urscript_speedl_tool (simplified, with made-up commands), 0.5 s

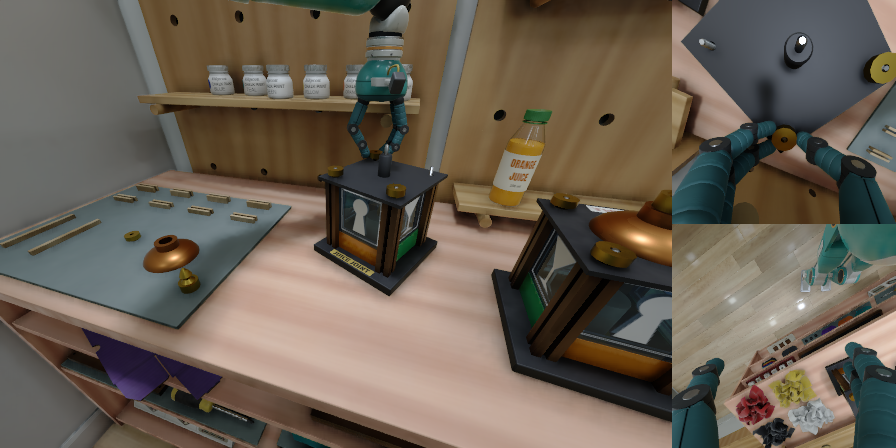R 345 -67 -206, 0 100 0, -71 0 71, 126, tips 0 -75 146, 12 74 147, -12 74 147. L 79 134 491, 0 100 -1, -99 0 -12, 20, tips 0 21 146, 12 -17 147, -12 -16 147. Base. Head 45 32. Camera 319, 0 53 85, 100 0 0

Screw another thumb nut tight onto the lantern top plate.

right: speedl(in_tool([0.000, 0.000, 0.000, 0.00, 0.00, 0.00]), a=5)
right: rq_move(0)
right: set_thumb([0.000, 0.000, 0.000])
right: set_index([0.000, 0.000, 0.000])
right: set_middle([0.000, 0.000, 0.000])
left: speedl(in_tool([0.002, 0.000, 0.001, 0.01, 0.00, 1.56]), a=5)
left: rq_move(250)
left: set_thumb([0.000, -0.024, -0.009])
left: set_index([0.000, 0.017, -0.005])
left: set_middle([0.000, 0.012, -0.006])
set_base([0.000, 0.000, 0.000])
set_head([0.00, 0.00])
